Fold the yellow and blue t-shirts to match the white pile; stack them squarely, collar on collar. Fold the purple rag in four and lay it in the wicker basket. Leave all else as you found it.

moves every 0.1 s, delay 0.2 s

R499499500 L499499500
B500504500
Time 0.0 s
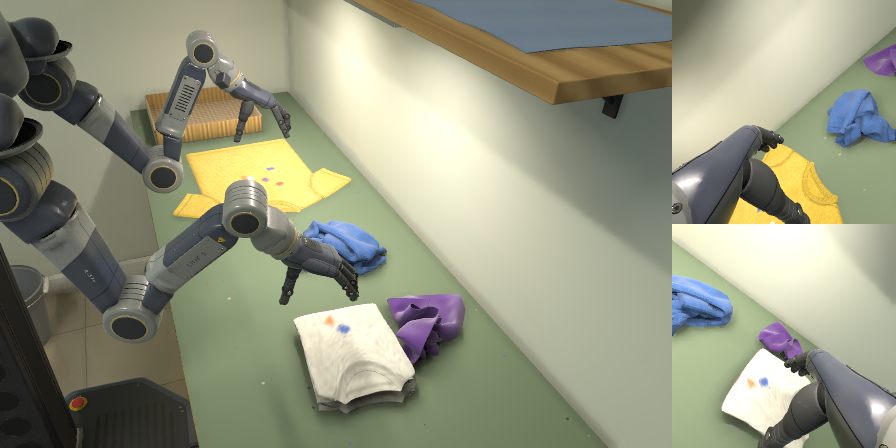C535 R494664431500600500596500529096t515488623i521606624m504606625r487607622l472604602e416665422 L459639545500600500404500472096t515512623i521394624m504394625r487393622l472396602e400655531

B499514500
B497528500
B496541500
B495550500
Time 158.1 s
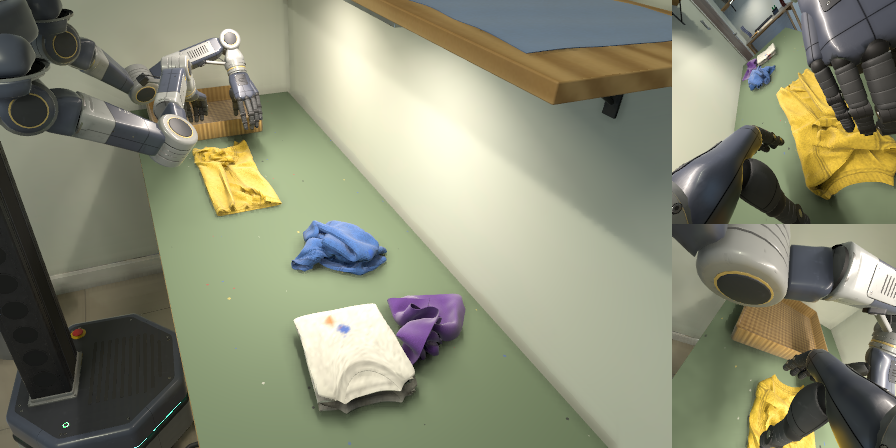C535 R394668625500600500497500600090t515494624i521600626m504599625r488600621l472600605e410633524 L430672647500600500455500589096t515512623i521398625m504394625r488393622l472395602e357642639

R500516515500495500500t500511500m500488500r500487500 L495511503499502500500t500485501m500512500r500511500
R500520519501495500500t500510499i500491499m500488500r500488500l500491502 L494514505499503499500t500488500i501506498m500512500r500511500l500506503
R500521518501495500500t500511499i500491499m500489500r500489500l501492501 L495516504499504499500t500487500i501508499m500512500r500511500l501509503
R500521514500494499500t500510500i500490500m500495500r500495500l500494500 L496516503499504499500t500486500i500512500m500512500r500511500l501511502
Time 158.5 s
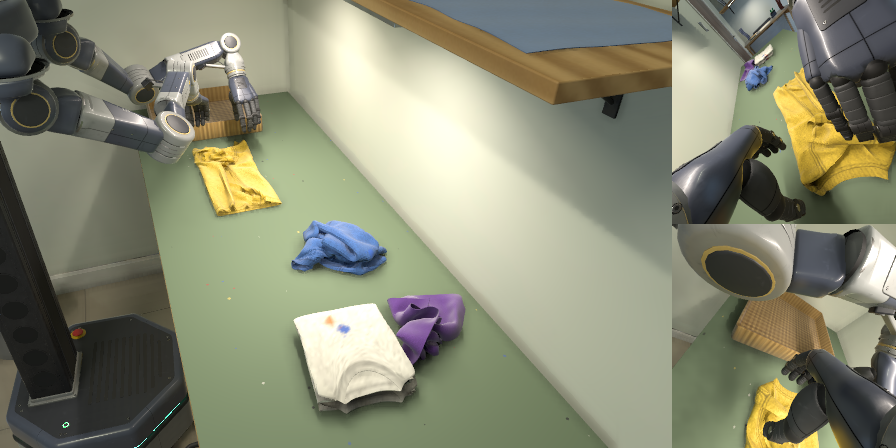C535 R395676632500600500491500600065t515507624i521588626m504586625r488585621l472589609e407633529 L428677649501600499458501591073t515495624i521408625m504407625r488406622l472404607e356643639

R500520509501494499500t500504500i500495500m500495500r500496500l500495500 L497515501499503499500t500494500i500513500m500512500r500512500l500511501
R500519504501495500500t500499500i501500500m500499500l500496500 L498516499499502500500t500497500i500505500m500505500r500510500l500506500
R500518501t500503500i500498500m500497500 L499516499t500498500i500505500m500505500r500505500l500506500
R499517499t500502500m500499500 L499516499m500503500r500503500l500505500
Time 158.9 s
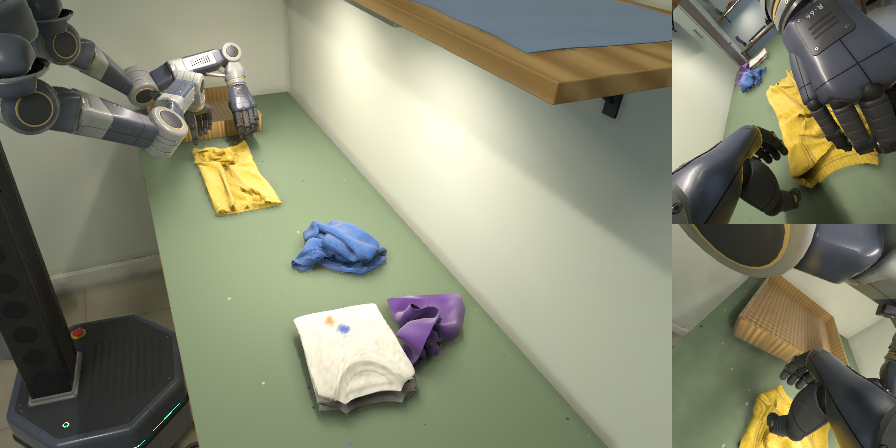C535 R395685637500600500482500598050t515514624i521580625m504578625r488578621l472581609e402634534 L427685650501600496463504593048t515485624i521421625m504421625r488421622l473417609e356643638

R499517498499500500500t500504500 L499516499t500500499i500501500m500501500
R499515499t500499500i500499500r500499500l500499500 L499516499t500495500i500503500m500502500
R499512499t500500501r499500500l500500501 L499513499t500499500i500501500m500501500
R499508499t500499500r499500500l500501500 L499508498t500494500i500504500m500502500r500506500l500505500
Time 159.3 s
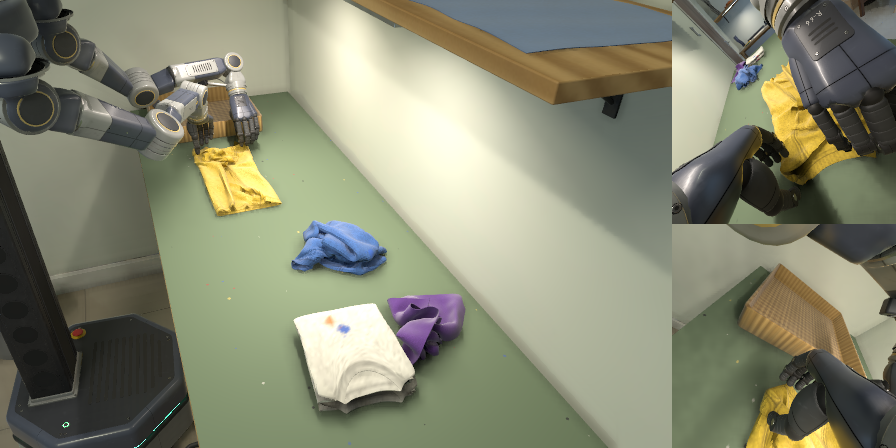C535 R395693637500600499481501598046t515517624i521578625m504577625r488578621l473580609e399635535 L427693650501600496463504593044t515482624i521424625m504423625r488424622l472422609e357644637

R499503499500500499500r500501500l500501500 L500504498t500501500i500499500r500501500l500500501
R499501498r501500500l500500499 Li500499500r500499500l500499500
R500501498t500501500 Lm500499500
hold
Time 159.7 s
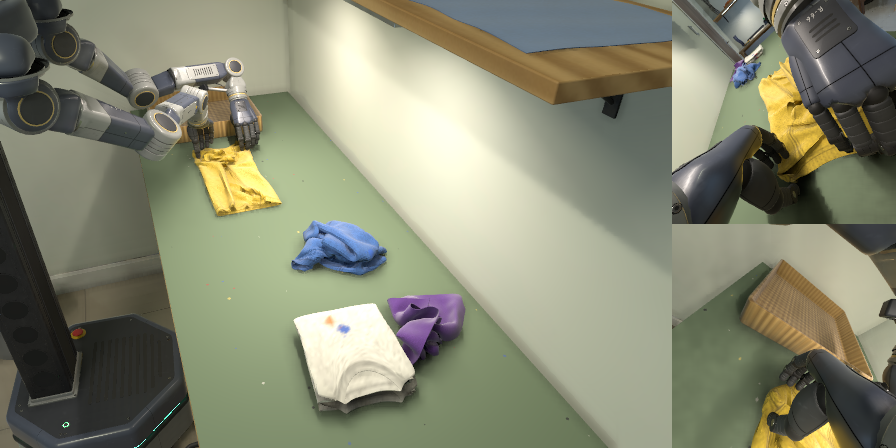C535 R395695637501600498481502598047t515516624i521578625m504577625r487578621l472580609e398636535 L427695650501600496463504593040t515480624i521426625m504425625r488425622l472423609e357645636

hold
Rt500504500i500496500m500496500r500496500l500495500 Lt500496500i500503500m500503500r500505500l500505500
Rt500505500i500495500m500495500r500495500l500494500 Lt500495500i500504500m500504500l500506500
Ri500495500m500495500l500493500 Li500504500r500506500l500506500
Rt500505500i500495500m500495500r500495500l500494500 Lt500496500i500504500m500504500r500506500l500506500
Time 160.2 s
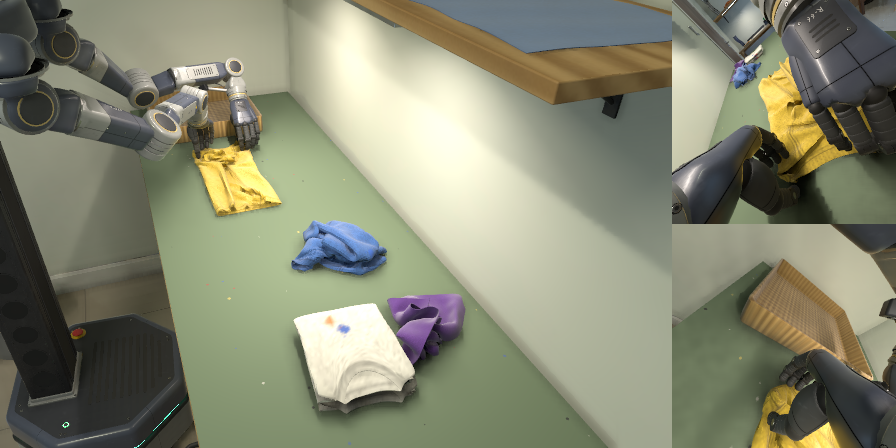C535 R395695637501600498481502598042t515517624i521575625m504574625r488575621l472576609e398636535 L427695650501600496463504593037t515478624i521427625m504427625r488428622l472426609e357645636

Ri500495500m500495500r500495500l500494500 Lt500497500i500505500m500504500r500506500l500505500
Rt500505500i500495500m500495500r500495500l500495500 Lt500497500m500504500r500506500l500505500
Rt500505500i500495500m500495500r500495500l500495500 Lt500496500i500505500m500505500r500506500l500505500
Rt500506500i500495500m500495500r500495500l500495500 Lt500496500i500506500r500506500l500505500
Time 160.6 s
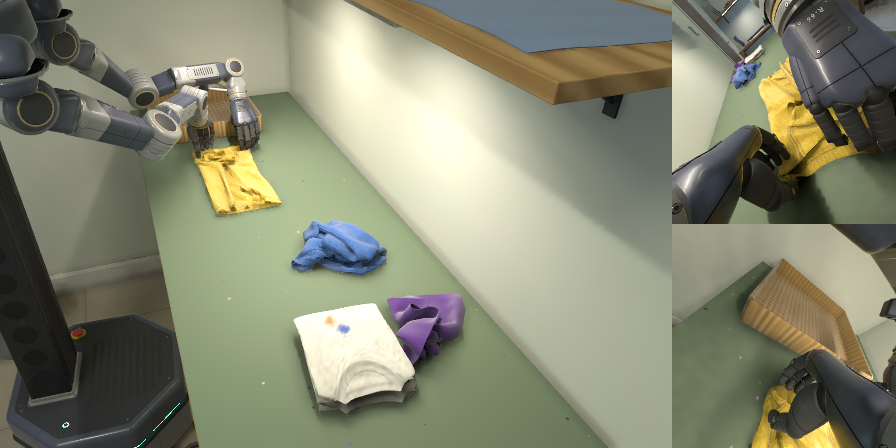C535 R395695636501600498481502598034t515519625i521568625m504568625r488569621l472569609e398636535 L427695650502600496463504593030t515475624i521429626m504430625r488435622l472433609e357645636

Rt500506500i500495500m500495500r500495500l500495500 L498501501t500496500i500506500m500505500r500506500l500505500
Rt500507500i500495500m500495500r500495500l500496500 Lt500496500i500507499m500505500r500506500l500505500
Rt500508500i500495500m500495500r500495500l500496500 Lt500496500i500508499m500505500r500506500l501505500
Rt500509499i500494500m500495500r500495500l500496500 Lt500496500i500508499m500505500r500506500l501505500
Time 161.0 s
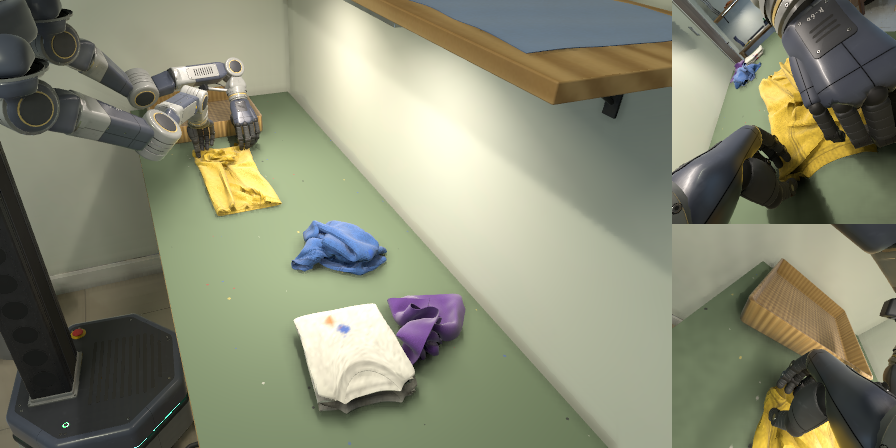C535 R395695636501600498481502598025t515522625i521562626m504562625r488563621l472563609e398636535 L427695650502600496463504593021t515470624i521433626m504435625r488442622l472439609e357645637

Rt500504499i500494500m500495500r500495500l500496500 Lt500496500m500506500r500506499l500505500
Ri500494500m500495500r500495500l500496500 Lt500496500i499506500m500506500r500506499l500504500
Ri500494500m500495500r500495500l501496500 Lt499495500i499506500m500506500r500505500l500505500
Ri500494500m500494500r500495500l501495500 Lt499495500i500507500m500506500l500505500
